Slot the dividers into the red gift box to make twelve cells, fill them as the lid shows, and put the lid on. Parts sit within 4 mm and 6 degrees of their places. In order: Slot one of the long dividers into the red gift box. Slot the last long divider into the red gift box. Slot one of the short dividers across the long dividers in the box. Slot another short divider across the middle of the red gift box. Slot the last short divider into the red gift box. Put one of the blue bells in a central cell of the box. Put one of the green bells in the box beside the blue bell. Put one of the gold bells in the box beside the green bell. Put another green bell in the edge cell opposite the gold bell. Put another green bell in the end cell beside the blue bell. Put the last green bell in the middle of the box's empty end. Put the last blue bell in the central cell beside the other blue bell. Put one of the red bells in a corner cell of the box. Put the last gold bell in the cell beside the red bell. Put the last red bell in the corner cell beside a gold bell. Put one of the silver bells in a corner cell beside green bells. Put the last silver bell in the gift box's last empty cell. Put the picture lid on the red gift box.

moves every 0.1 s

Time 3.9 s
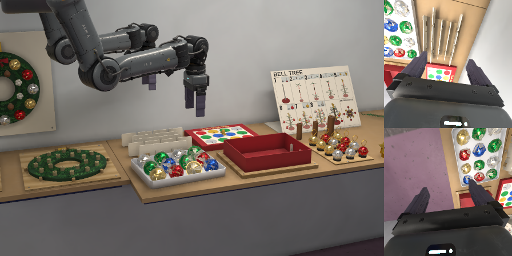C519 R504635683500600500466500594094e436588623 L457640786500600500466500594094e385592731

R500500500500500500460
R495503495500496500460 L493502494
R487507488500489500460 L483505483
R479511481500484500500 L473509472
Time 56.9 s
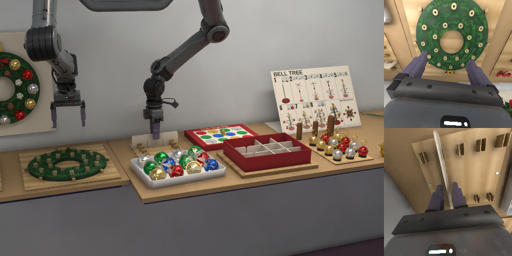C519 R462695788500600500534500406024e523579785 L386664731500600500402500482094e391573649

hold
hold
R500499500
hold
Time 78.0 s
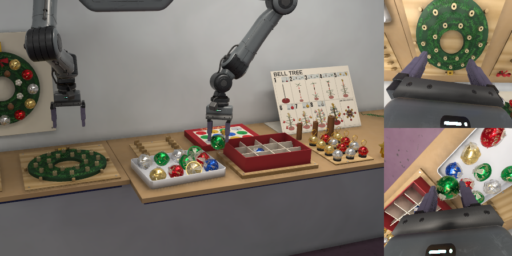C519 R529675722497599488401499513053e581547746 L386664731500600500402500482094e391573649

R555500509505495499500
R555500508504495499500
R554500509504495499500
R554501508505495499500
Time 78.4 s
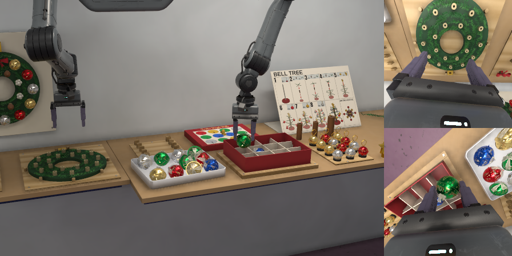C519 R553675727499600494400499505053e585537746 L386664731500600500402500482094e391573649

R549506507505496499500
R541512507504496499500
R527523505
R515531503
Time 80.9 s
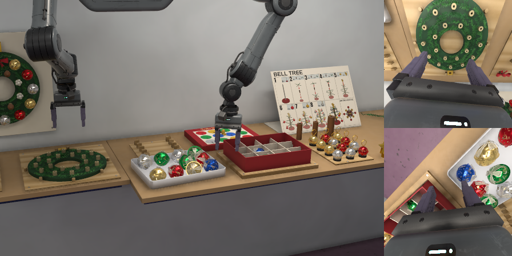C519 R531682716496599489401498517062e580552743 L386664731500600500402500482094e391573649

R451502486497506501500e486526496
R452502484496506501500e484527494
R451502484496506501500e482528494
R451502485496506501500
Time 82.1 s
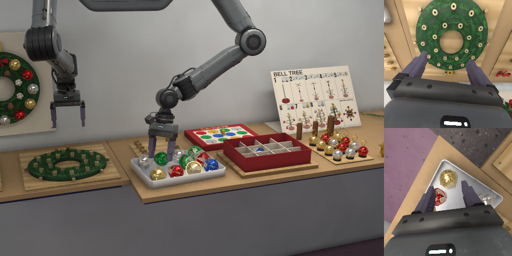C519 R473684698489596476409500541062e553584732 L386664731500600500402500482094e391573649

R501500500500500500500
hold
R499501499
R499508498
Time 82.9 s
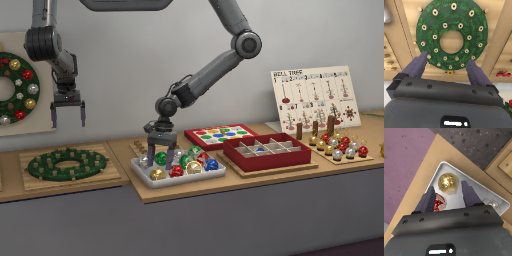C519 R472693696489596476409500541062e548587730 L386664731500600500402500482094e391573649

R498515496
R499509498
R500503500
hold
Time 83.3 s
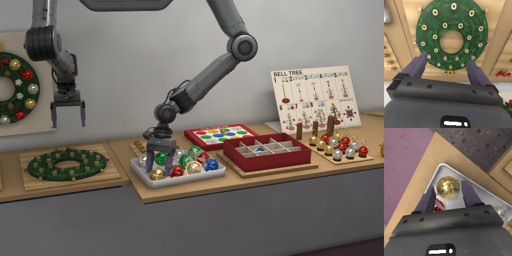C519 R471697695489596476409500541062e546588729 L386664731500600500402500482094e391573649

R501500500500500500480
R500500500
hold
hold
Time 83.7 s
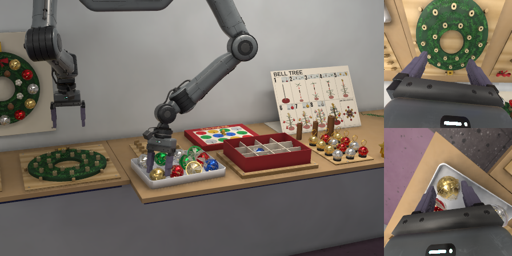C519 R471697695489596476409500541055e546588729 L386664731500600500402500482094e391573649

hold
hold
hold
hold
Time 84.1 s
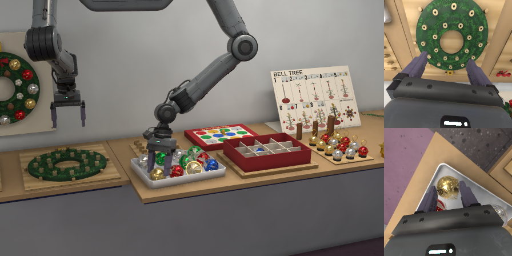C519 R471697695489596476409500541054e546588729 L386664731500600500402500482094e391573649

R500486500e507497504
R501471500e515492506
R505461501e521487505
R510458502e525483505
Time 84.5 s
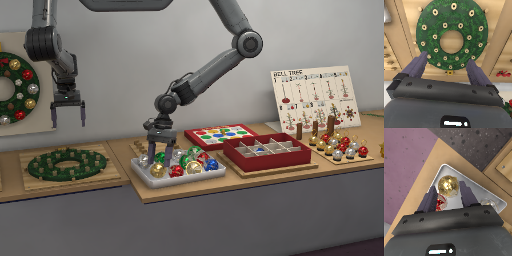C519 R472686695489596476409500541054e552585731 L386664732500600500402500482094e391573649

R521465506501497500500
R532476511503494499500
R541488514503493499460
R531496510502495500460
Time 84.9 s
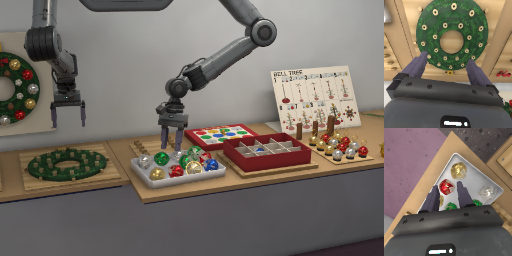C519 R485675700491597478406499534042e564575736 L386664731500600500402500482094e391573649

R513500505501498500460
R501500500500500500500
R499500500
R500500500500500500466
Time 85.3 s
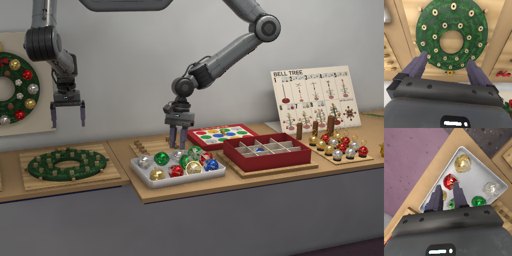C519 R488674701491597478406499533020e566573737 L386664731500600500402500482094e391573649

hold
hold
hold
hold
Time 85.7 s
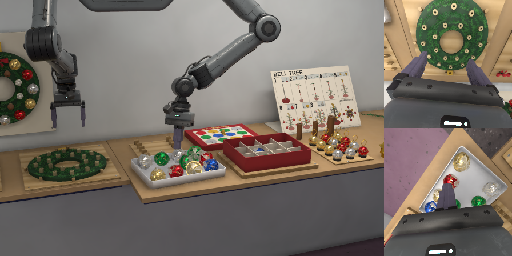C519 R488675701491597478406499533000e566573737 L386664731500600500402500482094e391573649

R491505496503501499540
R482511491507503497540
R473516485509504495540
R470518485511505495540e454535491
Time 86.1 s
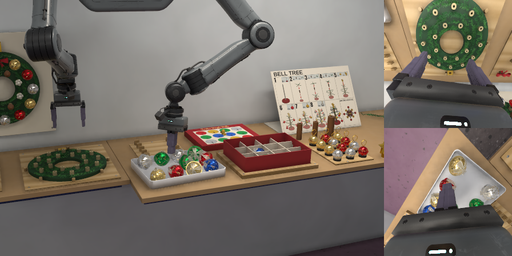C519 R481679697495599487407500536000e557581733 L386664731500600500402500482094e391573649

R471517487511504495540e451533495
R477514490509503496540e456525494
R487507494505502498540e474513496
R497502498502501499540
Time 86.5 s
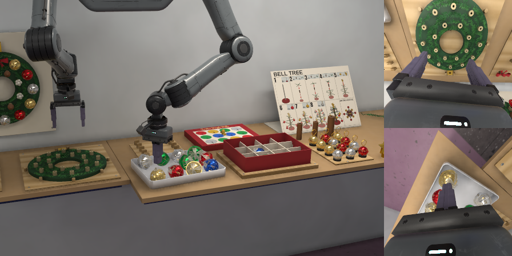C519 R471685692499600500409500541000e540591730 L386664731500600500402500482094e390573649

R501500501500501500540
R500500500500500500540
R500500499500500500537
hold
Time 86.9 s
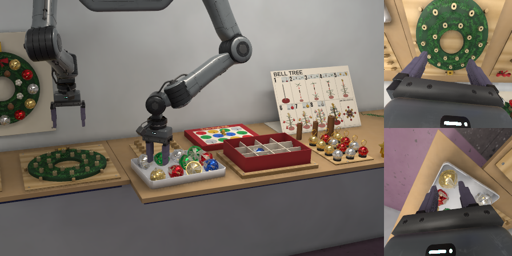C519 R471685692500600500409500541056e540591730 L386664731500600500402500482094e391573649

hold
hold
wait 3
R499499500
hold
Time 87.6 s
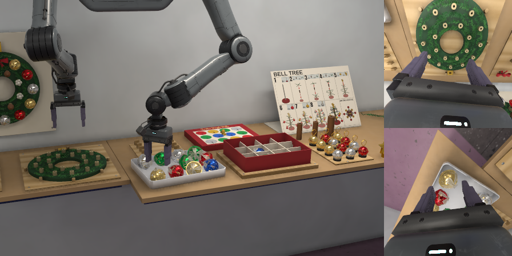C519 R471685692500600500409500541065e540591730 L386664731500600500402500482094e391573649

hold
hold
R500513500
R500525500
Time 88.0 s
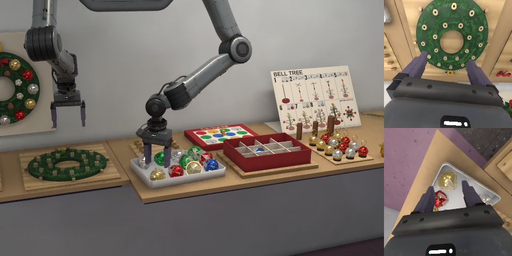C519 R471689692500600500409500541065e540591729 L386664732500600500402500482094e391573649

R500528499
R500525500
R500515500
R500504500
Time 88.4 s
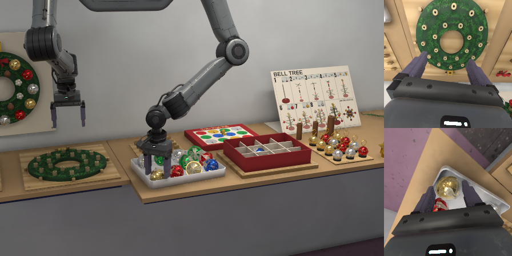C519 R471697692500600500409500541065e537592725 L386664731500600500402500482094e391573649

hold
R501500501500500500478
hold
hold
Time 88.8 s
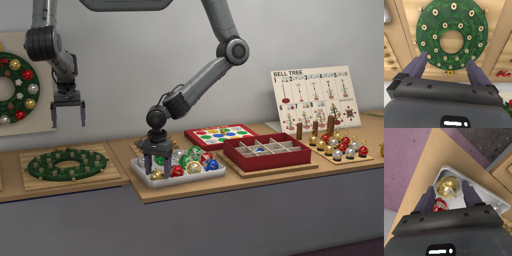C519 R471697692500600500409500541064e537592725 L386664731500600500402500482094e391573649

hold
hold
hold
hold
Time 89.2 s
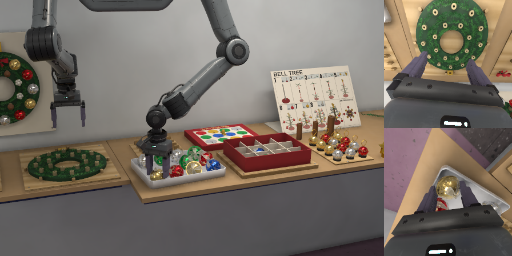C519 R471697692500600500409500541054e537592725 L386664731500600500402500482094e391573649

hold
hold
hold
hold
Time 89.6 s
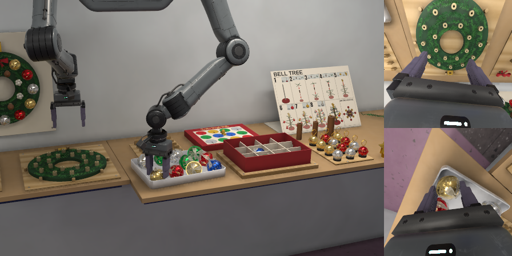C519 R471697692500600500409500541054e537592725 L386664731500600500402500482094e391573649

R500486499e504499508
R501470500e509498513
R505461502500500499490e512496516
R510458504500499499490e512495521
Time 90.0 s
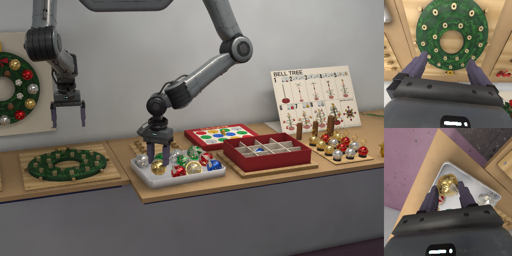C519 R472683693500600500409500541048e540591730 L386664731500600500402500482094e391573649

R521466508500498500490e518491524
R534477512500496500500e526486523
R544488515500495500500e533479520
R547496517500495500500e537473516
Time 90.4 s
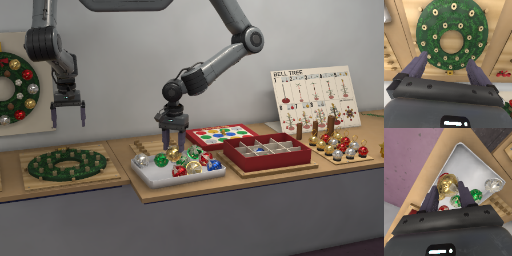C519 R488675698500600500407500535047e551585740 L386664731500600500402500482094e391573649

R549500518500495500500e537469514
R549500518500495500500e535467513
R549500517500495500500e532465512
R549500517500495500500e529464511
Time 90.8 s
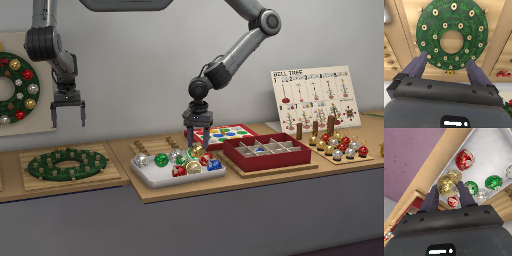C519 R510675706500600500404500528047e567570746 L386664731500600500402500482094e391573649

R550500518500495500500e526464510
R550500518500495500500e523464508
R549500518500495500500e520465506
R549500517500494500500e517467505
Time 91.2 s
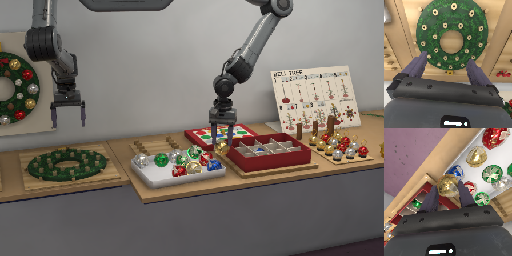C519 R531675715500600500402500520047e577554749 L386664731500600500402500482094e391573649

R549500518500494500500
R549500518500495500500
R549500518500495499500
R549500518500495499500
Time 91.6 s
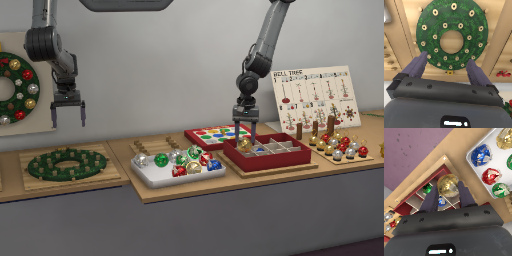C519 R553675723500600500401500512047e583541750 L386664731500600500402500482094e391573649

R549500517500495500500
R549500517500495500500
R549500518500495500500
R548501518500495500500
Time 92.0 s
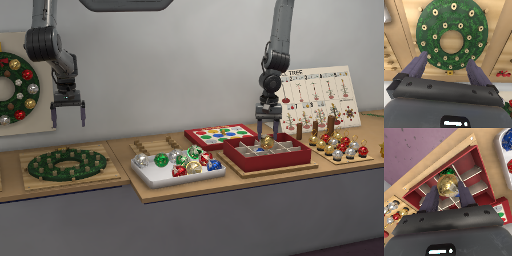C519 R575675731500600500400500504047e586533750 L386664731500600500402500482094e391573649

R543507516500495500500
R534514512500495500500
R521524507
R511530504e489532507
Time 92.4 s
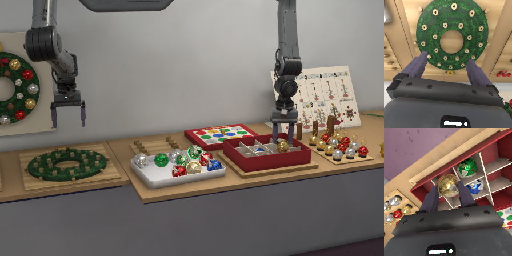C519 R588683735499600500400499499047e584537750 L386664731500600500402500482094e391573649

R504528502
R501521502500500499515
R501511499
R500503499500500500500
